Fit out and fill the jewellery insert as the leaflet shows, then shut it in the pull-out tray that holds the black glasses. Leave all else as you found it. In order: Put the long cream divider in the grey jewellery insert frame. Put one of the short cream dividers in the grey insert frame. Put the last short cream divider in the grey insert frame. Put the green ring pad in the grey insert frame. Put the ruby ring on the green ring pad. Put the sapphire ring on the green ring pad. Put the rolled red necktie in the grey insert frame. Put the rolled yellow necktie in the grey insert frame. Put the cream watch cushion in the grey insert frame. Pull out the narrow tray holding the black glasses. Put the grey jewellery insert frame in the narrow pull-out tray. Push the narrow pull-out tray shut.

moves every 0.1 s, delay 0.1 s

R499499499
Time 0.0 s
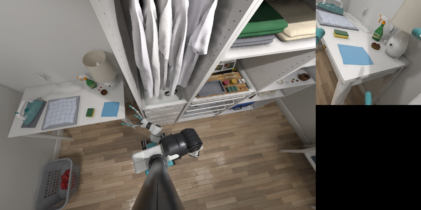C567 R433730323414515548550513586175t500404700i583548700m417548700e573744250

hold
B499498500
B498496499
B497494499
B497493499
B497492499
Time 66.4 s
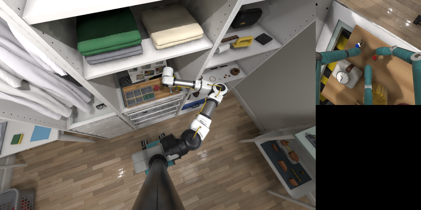C567 R536729389528596510409529470033t500477699i520511700m480511699e597656340

R499516498
R499511499
hold
hold
Rt500502500i497498499m502499500
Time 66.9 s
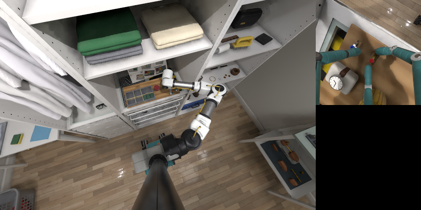C567 R536735389527596510410529469033t500477699i520511700m480511699e597658340

Rt500505500i495497499m504498500
Ri495497500
Rt500505500m504498500
Rt500501500i499500500m501500500
Rt500504499i494497498m505497499
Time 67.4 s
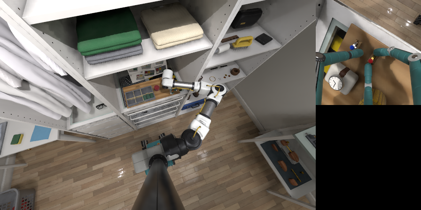C567 R536735389527596510409529469024t500483699i516509700m483509699e597658340

Rt500507497i489494495m511494496
Rt500509497i487493495m513493495
Rm513494495
hold
hold
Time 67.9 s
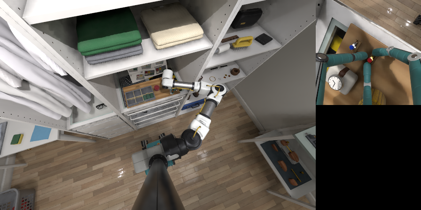C567 R536735389527596510409529469014t500492696i515506699m485506698e597658340

R500485498
R497472498
R488461496
R476459492e486484510
R458469487t500492503i499505501m502504502e473487518
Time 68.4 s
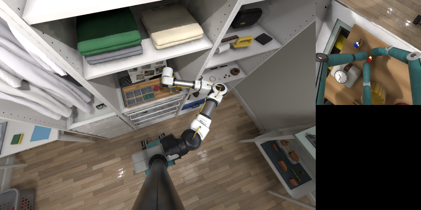C567 R534727388527596510409529469013t500492696i515504698m484505698e597656340

R443482483i499506501m502505502e461489524
R433493480i499506502m503505502e452485527
R429497480i498503501e446485527
R428499479500501500500i497501500m504500500e443480523
R428500478i496500499m504499499e440481521
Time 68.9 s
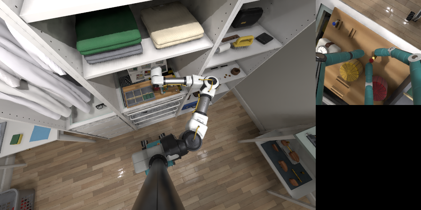C567 R512720382528596510410529469023t500484699i517511701m484511701e582649348

R428500479i495499499m505498499e440486518
R428500479i495498498e439492515
R429500479m505497498e438496512
R431501479i494497498
R443506483
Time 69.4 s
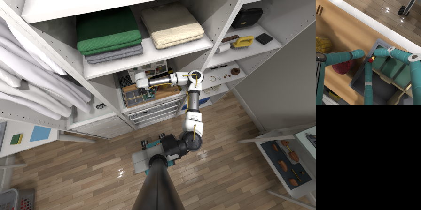C567 R484721374528596509409530470022t500484699i516510700m484509701e557644356

R458511487m506499498
R476511491i493498498m506499498
Ri493498498
Rm506499498
Ri492498498m507499498
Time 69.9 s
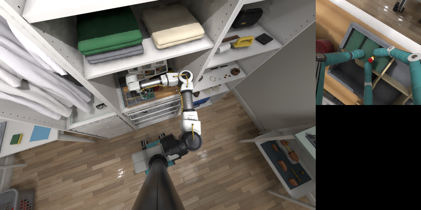C567 R472725370528596509409529470021t500484699i516509700m485508700e543646357

hold
Ri492498498
R499499499500500499500
R498501499498500496500i491498497m508499497
R497504500497500492500e479486498
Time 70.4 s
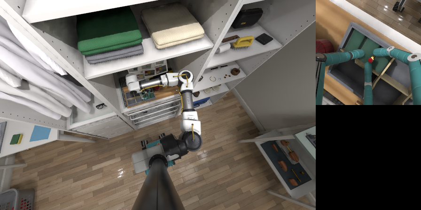C567 R472725370528596509409529470021t500484699i516508700m485508700e543646357

R497506500497500490500e473482497
R497506500497500490500i491498498e471483497
R498505499m509498498e481487497
R499505499e489491498
R500507499i490498497m510498498e495496499
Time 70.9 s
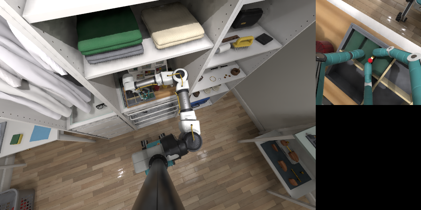C567 R472727370538592506413538468021t500484699i515508700m484508699e534641356

R500506499
R499504499
Ri490499497m511498497
hold
hold
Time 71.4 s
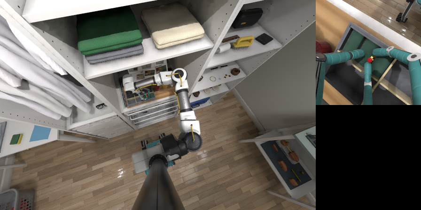C567 R472729371539592505413538468020t500484699i515508700m485507699e532640356

Ri489499497
Rt500496500i492501497m508501498
R501499499t500492500i496503497m504504498
Ri497504497m502505498
R502498499i497503498m501505499
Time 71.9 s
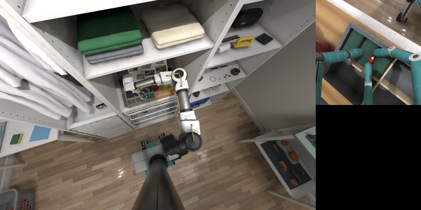C567 R472729371539592505413538468026t500478699i516510699m485509699e532640356

Ri498502499
R501497499i498501500m500502500
Ri499500500m500501500
R500498500i500500501m499501501
Ri501499501m499500501
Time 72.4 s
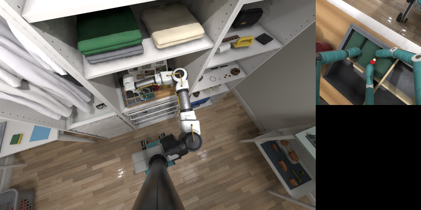C567 R472729371539592505413538468031t500476699i516513698m483513698e533640356

Ri501499501m499499501
R500499499i502499500m498499500
Ri503499500m498499500
Rm497499500
hold
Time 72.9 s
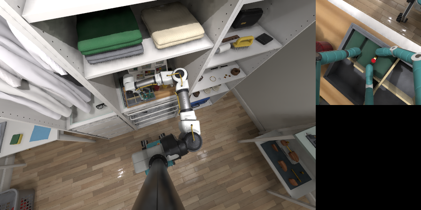C567 R473729371539592505413538468033t500476699i519512699m482513699e533640356

Rm497499501
hold
Rm496499501
hold
R500498499m496498501
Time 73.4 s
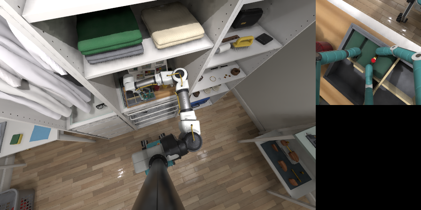C567 R473729371539592505413538468033t500476699i520511699m481512699e533640356

R500491499
R500484499
R499478499
R502477499m499501500
R517481503500500502500m501501499
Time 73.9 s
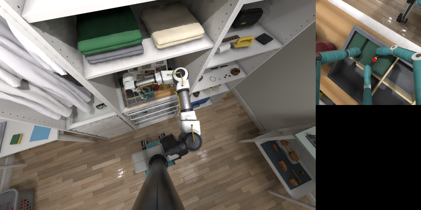C567 R473724371539592505413538468035t500476699i520511699m478510700e534638356

R535487508500500503500m502501499
R552494513500500505500e563496498
R562498515500500506500e571499495
R567500517500501507500e575503491
R568501517500501507500e577505486
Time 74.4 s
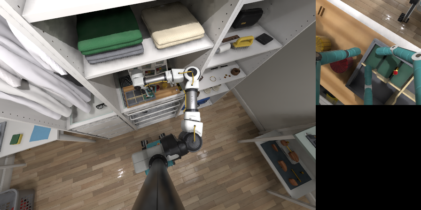C567 R488721376533594506411533468034t500476699i520511699m479511699e550635356

R568501517500500507500e577506481
R568501516500500507500
R569501516500500507500
R569501516500500507500
R569501517500500507500
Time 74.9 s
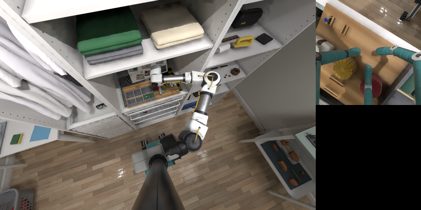C567 R514722383524597505408524469034t500476699i520511699m479511699e579638349

R568501517500500506500
R566503517500501506500e553511464
R562505515500501505500
R551511512500500504500
R538515509
